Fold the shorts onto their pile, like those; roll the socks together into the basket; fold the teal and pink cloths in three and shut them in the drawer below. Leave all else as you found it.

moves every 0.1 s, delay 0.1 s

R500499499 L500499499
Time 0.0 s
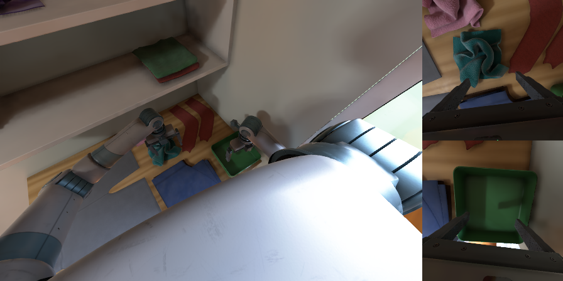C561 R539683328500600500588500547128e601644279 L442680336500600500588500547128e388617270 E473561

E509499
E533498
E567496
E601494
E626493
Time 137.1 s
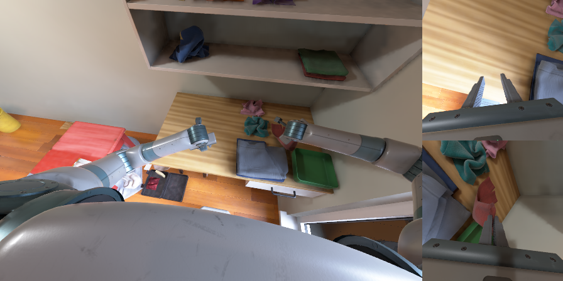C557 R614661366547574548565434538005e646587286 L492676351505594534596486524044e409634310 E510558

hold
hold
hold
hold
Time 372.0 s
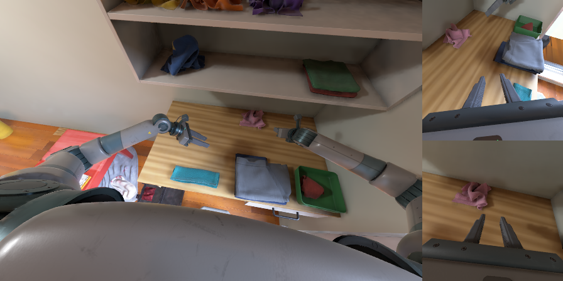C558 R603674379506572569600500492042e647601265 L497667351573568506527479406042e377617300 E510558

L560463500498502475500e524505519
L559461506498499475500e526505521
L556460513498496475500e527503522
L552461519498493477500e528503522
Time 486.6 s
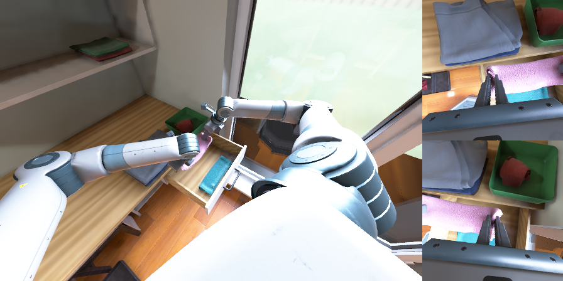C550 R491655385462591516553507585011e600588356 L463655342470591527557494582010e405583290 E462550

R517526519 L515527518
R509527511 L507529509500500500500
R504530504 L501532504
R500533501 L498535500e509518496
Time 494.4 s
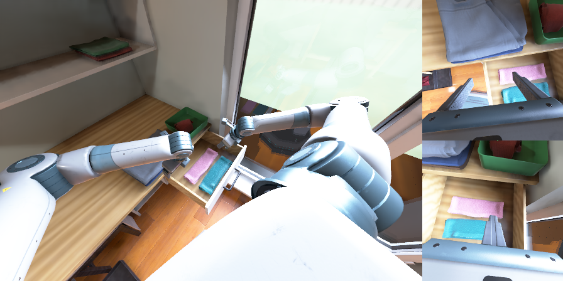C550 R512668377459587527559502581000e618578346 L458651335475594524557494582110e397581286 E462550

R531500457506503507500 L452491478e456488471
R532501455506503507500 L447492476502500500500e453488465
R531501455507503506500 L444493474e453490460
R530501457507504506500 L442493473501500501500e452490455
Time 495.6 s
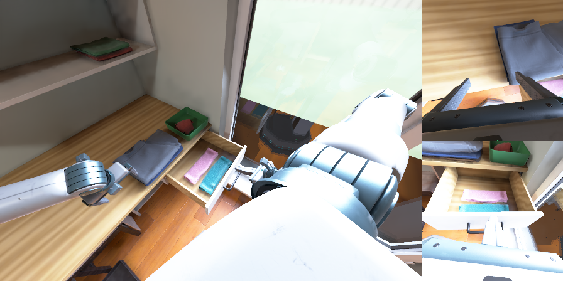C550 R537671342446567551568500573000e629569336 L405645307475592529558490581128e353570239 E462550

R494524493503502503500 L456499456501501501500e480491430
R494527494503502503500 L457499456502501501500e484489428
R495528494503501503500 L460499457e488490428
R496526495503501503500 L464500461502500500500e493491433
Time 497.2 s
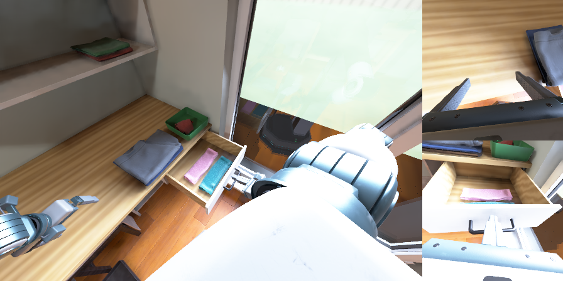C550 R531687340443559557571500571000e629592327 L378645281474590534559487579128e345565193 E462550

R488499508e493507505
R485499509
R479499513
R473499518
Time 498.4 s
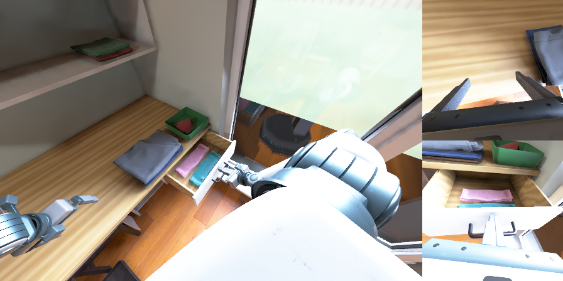C550 R511687353443559557571500570000e620603331 L378645281474590534559487579128e344565194 E462550

R472500519e481514509
R472500519
R472500519
R473500519
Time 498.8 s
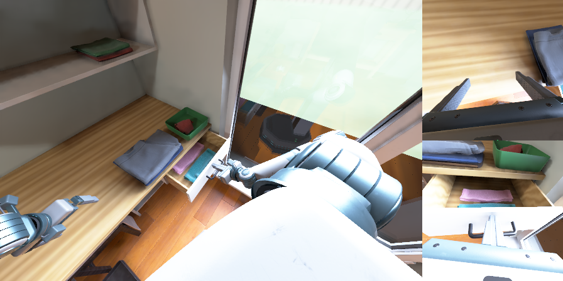C550 R503687359443559557571500571000e614607334 L378645281474590534559487579128e344565194 E462550

R473500519
R473500519
R472500519
R472500520
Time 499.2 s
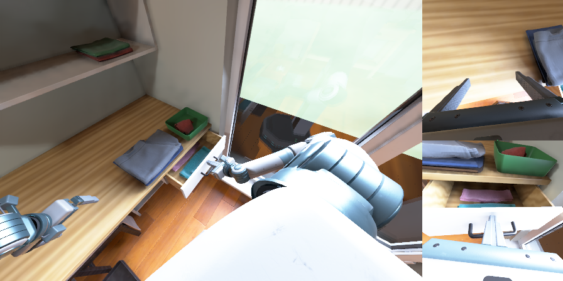C550 R495687364443559557571500571000e609611336 L378645281474590534559487579128e344565194 E462550

R472500520e477512510
R473500519e477511510
R473500519e477510510
R474500519e477511508
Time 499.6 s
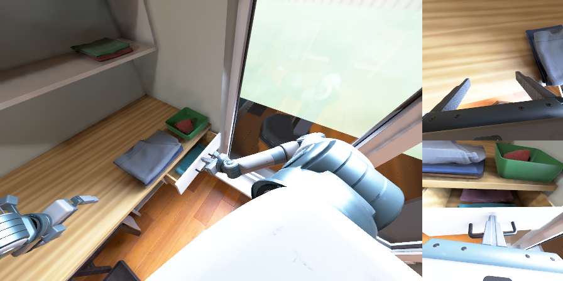C550 R486687370443559557571500571000e602614339 L378645281474590534559487579128e344565193 E462550

R476500518e479509508
R479500516
R482500513
R486500511
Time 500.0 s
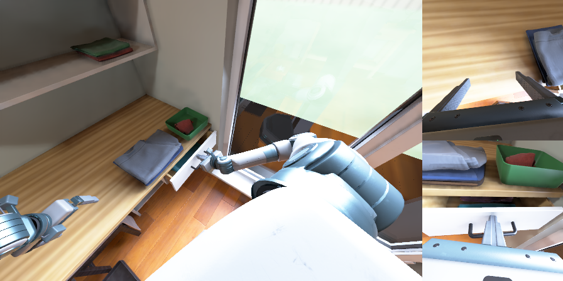C550 R479687375443559557571500571000e596617341 L378645281474590534559487579128e344565193 E462550

R490500508
hold
hold
hold
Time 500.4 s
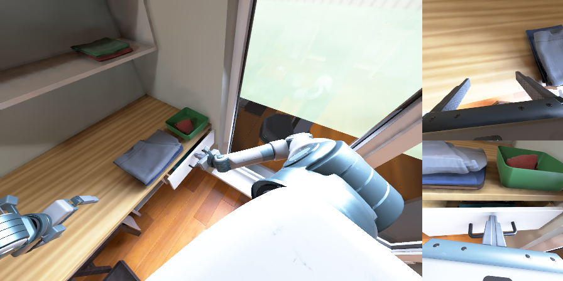C550 R476687376443559557571500571000e594618342 L378645281474590534559487579128e344565193 E462550

hold
R495500505
R494500506
R492500507
R492500507
R492500507
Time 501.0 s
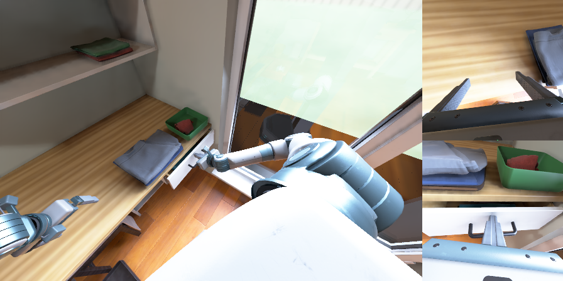C550 R475687377443559557571500571000e593618342 L378645281474590534559487579128e344565193 E462550

R493500507
R493500507
R493500507
R493500507
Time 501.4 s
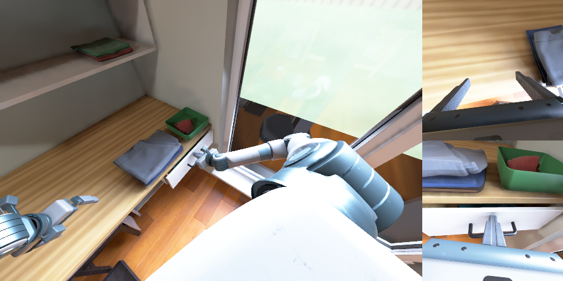C550 R473687378443559557571500571000e592619343 L378645281474590534559487579128e344565193 E462550

R492500507
R492500507
R492500507
R493500507
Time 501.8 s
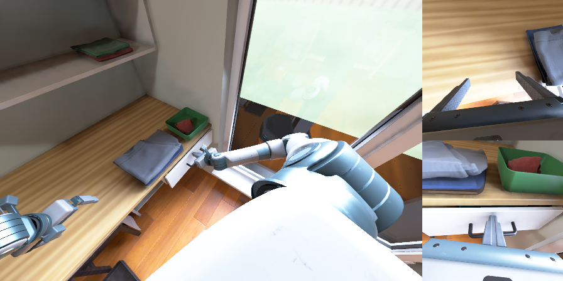C550 R472687379443559557571500571000e590619343 L378645281474590534559487579128e344565193 E462550

R493500507
R493500507
R493500507
R493500507
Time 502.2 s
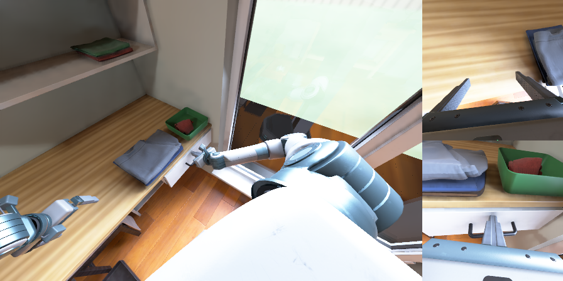C550 R470687380443559557571500571000e589620344 L378645281474590534559487579128e344565193 E462550

R493500507
R492500507
R492500507
R492500507
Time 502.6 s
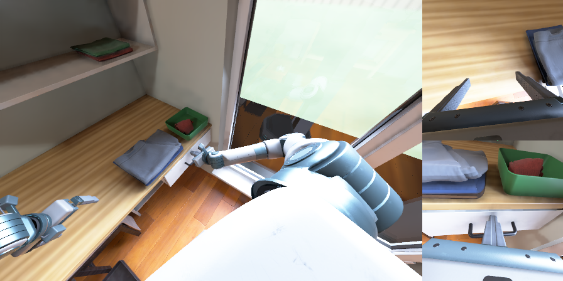C550 R469687381443559557571500571000e588620344 L378645281474590534559487579128e344565193 E462550

R493500507
R493500507
R493500507
hold
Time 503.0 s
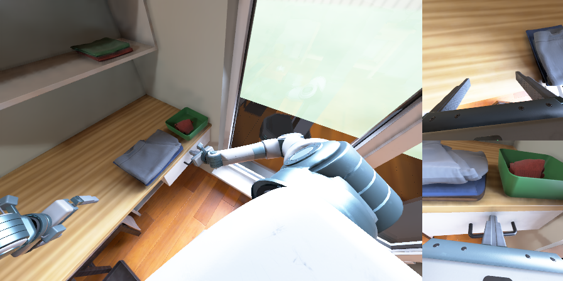C550 R467687382443559557571500571000e586621345 L378645281474590534559487579128e344565193 E462550

hold
hold
R499496503
R506493499501502501500e505497500
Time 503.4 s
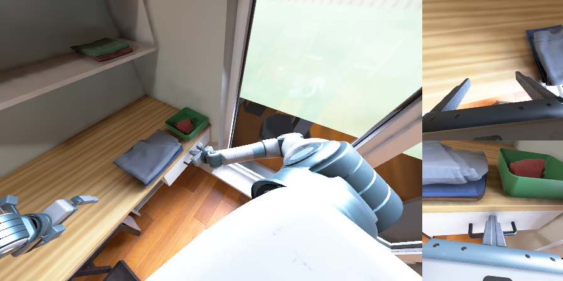C550 R467687382443559557570500571000e586621345 L378645281474590534559487579128e344565194 E462550

R513489494
R521485488
R525485482
R526484483501501500540
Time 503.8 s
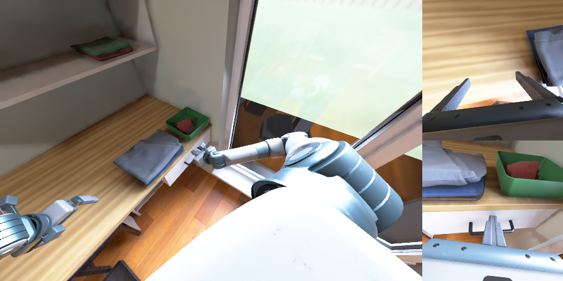C550 R473684379444559558572500570000e591618344 L378645281474590534559487579128e345565192 E462550

R523484483500501500540
R521484483499500499540
R521482482498499498540
R520481480498499498540e517480504
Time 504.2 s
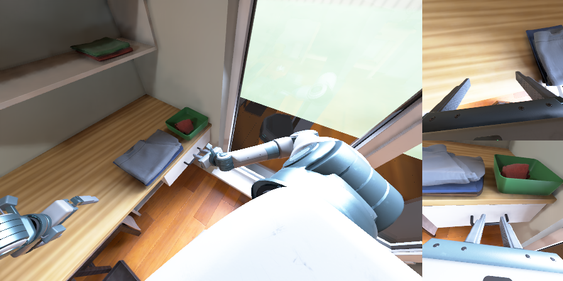C550 R480678374444559558572500569054e598614342 L378645281474590534559487579128e345565193 E462550

R520479479498499498540
R519479478498499498540
R518479479498499498519
R518479479498499498500
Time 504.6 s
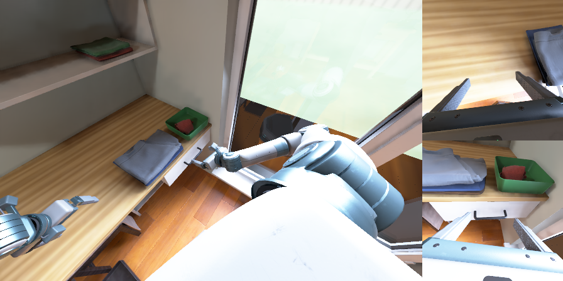C550 R487671367445562556571500570128e604607343 L378645281474590534559487579128e345565193 E462550

R516480480498499498500
R515481482
R513484484498499498500
R511487486498499498500
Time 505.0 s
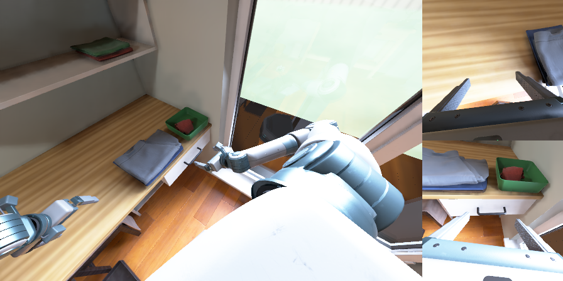C550 R493664360446565554570500571128e609602343 L378645281474590534559487579128e345565193 E462550

R507491491
hold
R501498498
hold
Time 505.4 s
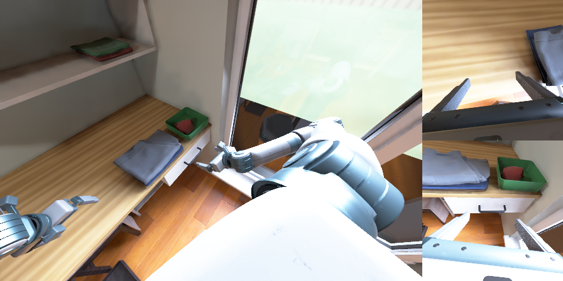C550 R495662357447566552570500572128e611599344 L378645281474590534559487579128e345565193 E462550

hold
hold
hold
hold
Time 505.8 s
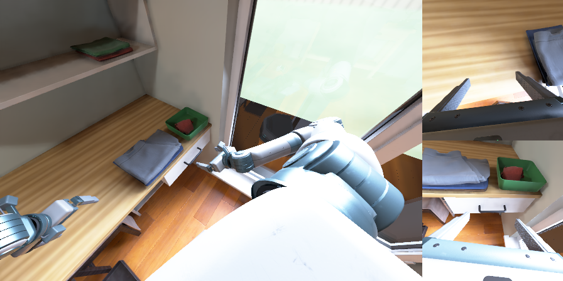C550 R495662357447566552570500572128e611599344 L378645281474590534559487579128e345565193 E462550

hold
hold
hold
hold
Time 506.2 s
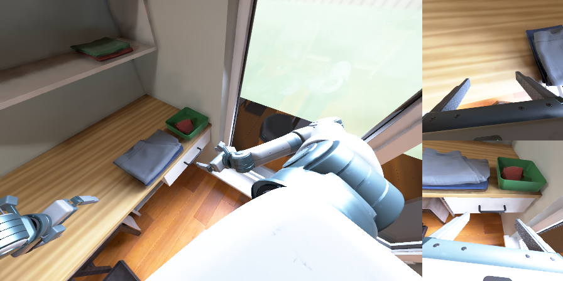C550 R495662357447566552570500572128e611599344 L378645281474590534559487579128e345565193 E462550

done
